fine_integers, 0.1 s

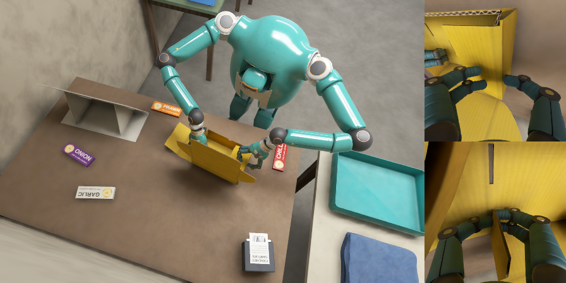R 512 -57 6, 27 25 -93, -20 96 20, 0, tips 0 -10 129, 12 6 130, -12 4 131. L 451 163 83, 38 -30 -88, 0 95 -32, 29, tips 0 22 129, 12 -29 134, -12 -21 130. Base. Camera 948 247 1146, -42 -22 -88, -56 83 5
51164,-5699,638,-2464,28180,3360,0,0,-1015,12893,1151,599,13016,-1152,378,13093,45063,16263,8263,-817,27205,-4520,2948,0,2161,12948,1152,-2924,13438,-1151,-2070,13032,0,0,0

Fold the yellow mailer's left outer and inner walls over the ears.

51293,-5665,496,-2465,28083,3381,52,0,-195,12437,1152,-105,12647,-1151,-255,12666,44993,16307,7231,-834,27291,-4275,3026,0,2121,12933,1151,-2969,13738,-1151,-2085,13021,4,7,1
